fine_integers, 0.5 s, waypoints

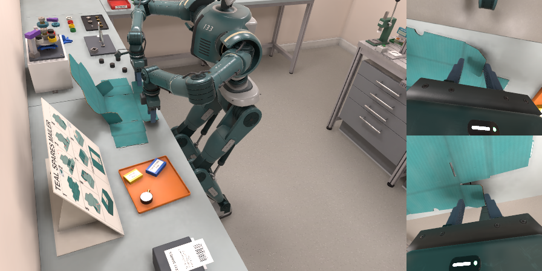R 371 -144 47, 0 10 -100, -1 -100 -10, 46. L 377 141 46, -1 -8 -100, 2 100 -8, 46. Base. Camera 641 1271 915, -32 -70 -64, -93 35 8
37146,-14358,4662,-30445,212,12,4570,37699,14056,4646,-351,-31306,1294,4582,0,0,0

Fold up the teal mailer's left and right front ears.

36762,-15782,2677,-29907,260,-1252,4494,37340,15506,2619,-347,-32057,2272,4505,-2,1,0
